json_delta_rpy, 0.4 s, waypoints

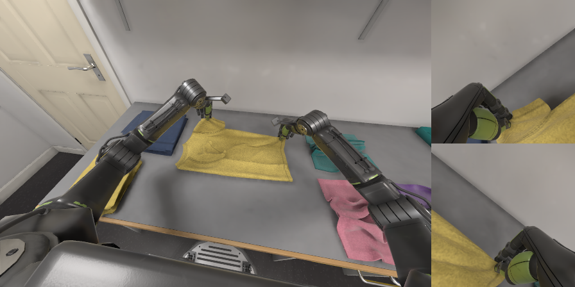R 604 -220 865, 8 1 -100, 100 -1 8, 0, tips 15 40 125, 21 52 126, 4 49 125, -13 46 121, -28 49 110. L 615 125 931, 9 -1 -100, -100 0 -9, 0, tips 14 -42 124, 22 -50 126, 5 -51 125, -12 -46 122, -27 -49 109. Base. Head 9 49. Camera 101 11 1346, 65 10 -75, 15 -99 0

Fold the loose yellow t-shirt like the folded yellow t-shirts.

{"right": {"position": {"x": -12.9, "y": -1.3, "z": 2.8}, "rotation": {"roll": 0.2, "pitch": -3.6, "yaw": 0.0}, "thumb": {"thumb_x": 6.9, "thumb_y": 44.7, "thumb_z": -28.3}, "index": {"index_x": -3.2, "index_y": -28.4, "index_z": -15.1}, "middle": {"middle_x": 0.8, "middle_y": -12.8, "middle_z": -7.5}, "ring": {"ring_x": 0.0, "ring_y": -0.1, "ring_z": 0.0}, "little": {"little_x": 0.1, "little_y": 0.0, "little_z": 0.0}}, "left": {"position": {"x": -29.9, "y": -0.3, "z": 4.0}, "rotation": {"roll": 0.1, "pitch": -3.1, "yaw": 0.1}, "thumb": {"thumb_x": 7.7, "thumb_y": -43.8, "thumb_z": -28.0}, "index": {"index_x": -4.8, "index_y": 26.7, "index_z": -13.7}, "middle": {"middle_x": -0.4, "middle_y": 13.3, "middle_z": -7.2}, "ring": {"ring_x": 0.0, "ring_y": 0.1, "ring_z": 0.0}, "little": {"little_x": 0.1, "little_y": 0.0, "little_z": 0.0}}, "base": {"forward": -0.1, "left": 0.0, "turn_left": 0.0}, "head": {"pan": 0.1, "tilt": -0.1}}
